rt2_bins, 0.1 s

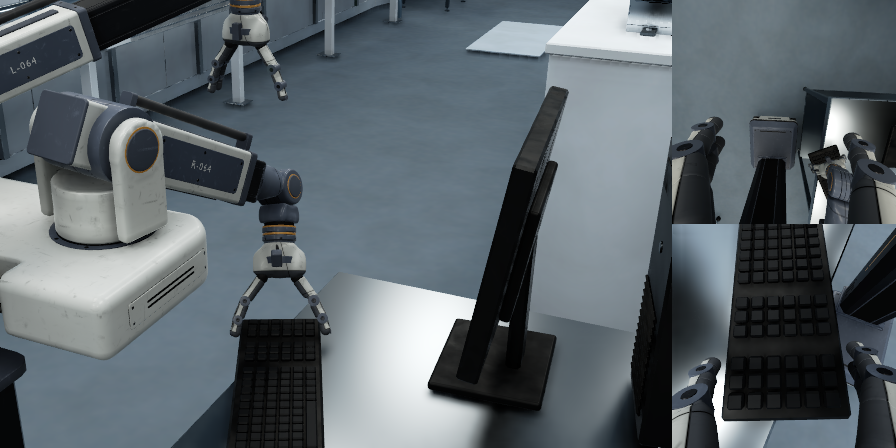R 327 -297 29, -45 -22 -86, -45 89 0, 126, tips 0 -79 144, 12 75 146, -12 78 144. L 623 -84 354, 0 0 -100, 0 -100 0, 126, tips 0 75 145, 12 -74 147, -12 -74 147. Camera -854 -910 820, 84 36 -41, 40 -92 1

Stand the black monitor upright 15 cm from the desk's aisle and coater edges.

0 132 130 135 128 128 128 0 128 127 127 128 129 127 128 129 127 128 128 128 128 128 128 0 128 128 128 128 128 128 128 128 128
